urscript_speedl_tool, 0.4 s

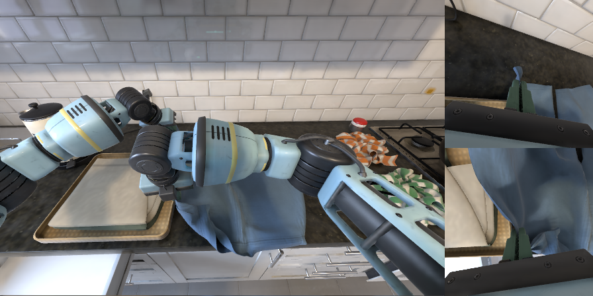R -130 407 252, -3 99 17, 98 0 19, 3. L -198 374 535, 21 79 57, 97 -21 -7, 3. Base. Head 0 42. Camera 1412, 0 67 74, 100 0 0

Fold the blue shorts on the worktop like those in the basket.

speedl(in_tool([-0.009, -0.021, 0.042, 0.00, 0.00, 0.00]), a=5) # right
rq_move(247) # right
speedl(in_tool([-0.067, -0.080, 0.063, 0.00, 0.00, -0.01]), a=5) # left
rq_move(255) # left
set_base([0.000, 0.000, 0.000])
set_head([0.00, 0.00])
